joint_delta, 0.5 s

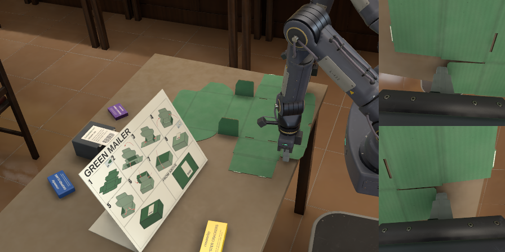R joints 19 44 -17 115 -28 12 -3, 353 -364 14, 0 -1 -100, 0 -100 1, 0. L joints -29 61 -10 117 -44 15 67, 354 53 19, 0 1 -100, 0 -100 -1, 0. Torso joints 570. Base. Camera 229 1168 1093, 30 -71 -64, -94 -32 -8

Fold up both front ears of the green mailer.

R502500505501501502499500 L500433575495526593499500 B500500500
